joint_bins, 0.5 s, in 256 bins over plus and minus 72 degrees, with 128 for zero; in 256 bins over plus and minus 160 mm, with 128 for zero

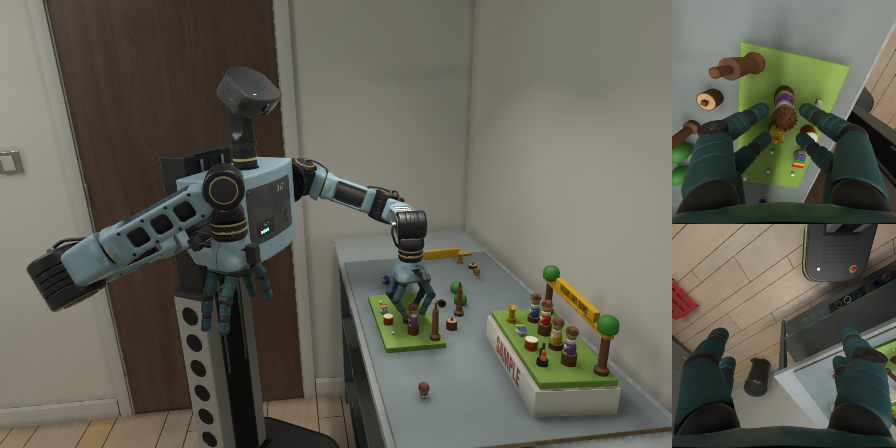R joints 118 102 -87 135 -72 115 127, 280 -371 270, 0 0 -100, 0 100 0, 112, tips 19 -66 131, 19 66 131, -19 66 131, -19 -66 131. L joints 66 23 -71 93 -112 100 -74, 468 56 89, 0 0 -100, -75 -66 0, 31, tips 19 23 131, 19 -24 131, -19 -22 130, -19 22 131. Torso joints 679. Base. Camera 762 -957 652, -41 86 -30, 91 42 -5

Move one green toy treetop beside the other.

128 128 128 128 128 128 128 255 128 128 128 128 128 128 128 128 128 128 128 128 133 129 131 130 134 133 127 109 128 135 128 128 122 128 128 120 129 128 136 128 128 128 128 128
